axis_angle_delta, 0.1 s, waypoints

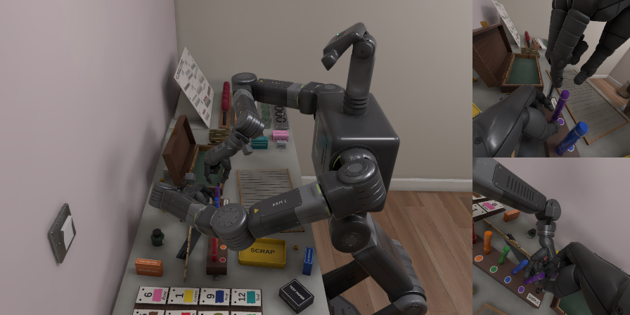R 384 -63 178, 0 0 -100, 99 11 0, 12, tips 15 28 125, 15 67 126, 6 43 74, -10 40 66, -22 39 60. L 391 -61 75, -74 0 -67, -1 100 1, 11, tips 15 -29 124, 15 -66 125, 7 -42 73, -10 -41 65, -21 -39 59. Base. Camera 310 999 980, 1 -83 -56, -100 -2 2

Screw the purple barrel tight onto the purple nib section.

right position: -0.1 0.0 0.1; rotation: 0.26 0.43 0.86 0.3; gripper: 1.2; thumb: 0.0 0.0 0.0; index: 0.0 0.0 0.0; middle: 0.0 0.0 -0.1; ring: 0.0 0.0 0.0; little: 0.1 0.0 -0.1
left position: 2.1 0.0 2.2; rotation: -0.11 -0.14 -0.98 0.5; gripper: 1.1; thumb: 0.0 0.0 0.0; index: -0.1 0.1 0.0; middle: 0.0 -0.1 0.1; ring: 0.0 0.1 0.1; little: 0.0 0.0 0.0
base: 0.0 0.0 0.0
